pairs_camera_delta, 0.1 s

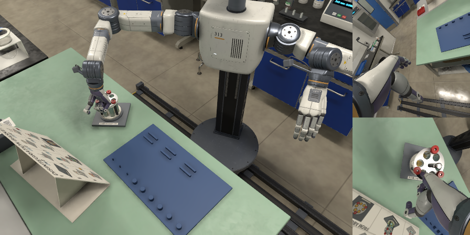R -365 -9 1253, -35 93 12, 40 4 92, 58, tips 15 17 107, 25 138 103, 5 41 64, -10 38 59, -21 38 54. L 415 20 966, 6 67 74, 37 -70 61, 96, tips 15 12 123, 21 -105 124, 4 -107 125, -13 -106 122, -28 -105 102. Base. Camera 1008, -6 -67 -74

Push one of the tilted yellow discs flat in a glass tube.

R: position x=+0 y=-1 z=-1 rotation rx=-2.0 ry=-0.3 rz=+0.5 grip=-1 thumb thumb_x=+0 thumb_y=+0 thumb_z=+0 index index_x=+0 index_y=-1 index_z=+2 middle middle_x=+0 middle_y=+0 middle_z=+0 ring ring_x=+0 ring_y=+0 ring_z=+0 little little_x=+1 little_y=+0 little_z=+0 | L: position x=+0 y=+1 z=+0 thumb thumb_x=+0 thumb_y=+0 thumb_z=+0 middle middle_x=+0 middle_y=-1 middle_z=+0 ring ring_x=+0 ring_y=+1 ring_z=+0 little little_x=+0 little_y=+0 little_z=+0 | base forward=+0 left=+0 turn_left=+0.0
